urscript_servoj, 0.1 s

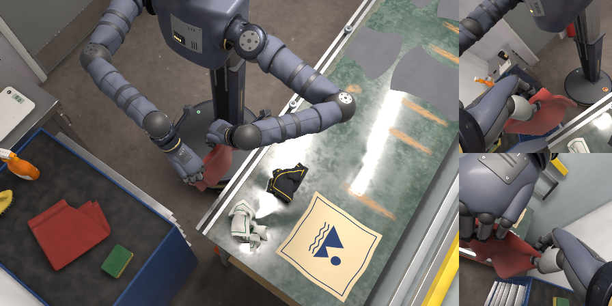R joints 95 -12 -86 65 95 -58 -3, 474 265 410, 0 -1 -100, 18 98 -1, 3, tips 14 42 123, 22 60 126, 4 60 126, -13 54 122, -27 53 109. L joints 59 84 -46 121 126 -86 -61, 339 289 410, 0 0 -100, 18 98 0, 0, tips 16 -44 121, 21 -61 126, 2 -58 125, -13 -54 122, -28 -54 109. Torso joints 849. Base. Camera 768 601 1581, -32 -22 -92, -54 84 -2
servoj([1.6542, -0.2139, -1.4986, 1.1296, 1.6516, -1.0169, -0.0507]) # right
rq_move(247) # right
set_thumb([0.014, 0.042, 0.123]) # right
set_index([0.022, 0.060, 0.126]) # right
set_middle([0.004, 0.060, 0.126]) # right
set_ring([-0.013, 0.054, 0.122]) # right
set_little([-0.027, 0.053, 0.109]) # right
servoj([1.0299, 1.4590, -0.8083, 2.1077, 2.2075, -1.4923, -1.0710]) # left
rq_move(254) # left
set_thumb([0.016, -0.044, 0.121]) # left
set_index([0.021, -0.061, 0.126]) # left
set_middle([0.002, -0.058, 0.125]) # left
set_ring([-0.013, -0.054, 0.122]) # left
set_little([-0.028, -0.054, 0.109]) # left
set_torso([0.849])
set_base([0.000, 0.000, 0.0000])

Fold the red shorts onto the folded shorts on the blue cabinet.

servoj([1.6444, -0.2160, -1.4956, 1.1029, 1.6583, -1.0186, -0.0801]) # right
rq_move(255) # right
set_thumb([0.021, 0.078, 0.100]) # right
set_index([0.019, 0.032, 0.113]) # right
set_middle([0.004, 0.045, 0.119]) # right
set_ring([-0.013, 0.051, 0.121]) # right
servoj([1.0326, 1.4346, -0.8113, 2.0887, 2.1946, -1.5030, -1.0635]) # left
rq_move(255) # left
set_thumb([0.021, -0.077, 0.101]) # left
set_index([0.019, -0.033, 0.113]) # left
set_middle([0.004, -0.047, 0.119]) # left
set_ring([-0.012, -0.052, 0.121]) # left
set_base([0.031, 0.000, 0.0057])
